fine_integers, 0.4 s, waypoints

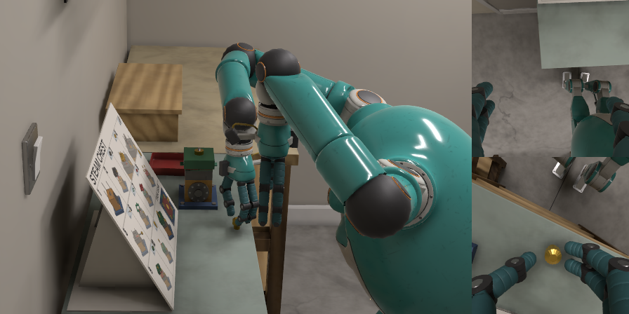R 378 -11 34, -2 1 -100, -57 82 2, 32, tips 0 -25 145, 12 24 146, -12 24 146. L 316 309 220, 0 -1 -100, 0 -100 1, 126, tips 0 75 145, 12 -74 147, -12 -74 147. Camera 350 1574 792, 2 -93 -36, -100 -4 4
37801,-1090,3419,9426,-29837,-217,3220,0,-2506,14523,1151,2435,14602,-1152,2411,14645,31598,30948,21998,31348,12,19,12610,0,7513,14545,1152,-7403,14656,-1152,-7404,14655

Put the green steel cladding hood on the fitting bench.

37861,-1059,4528,9414,-29828,-218,3272,0,-2519,14520,1151,2485,14595,-1151,2427,14641,31587,30956,21995,31420,14,-9,12610,0,7514,14544,1152,-7403,14656,-1151,-7404,14655
